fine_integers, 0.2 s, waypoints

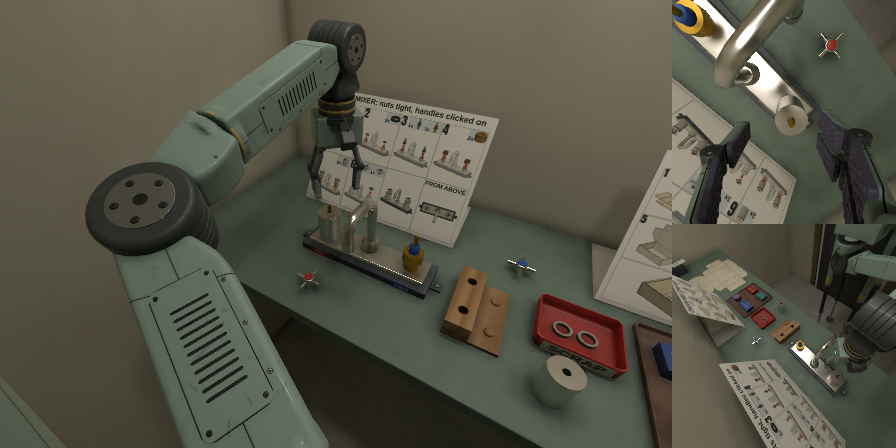R 695 324 179, 0 0 -100, -71 71 0, 69. Base. Head 31 40. Camera 229 44 523, 66 40 -64, 52 -86 0
69459,32445,17913,-12038,28951,40,6919,0,0,0,5437,6907

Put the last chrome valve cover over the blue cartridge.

68511,28600,21313,-12038,28994,6,6919,5,11,0,5430,6908
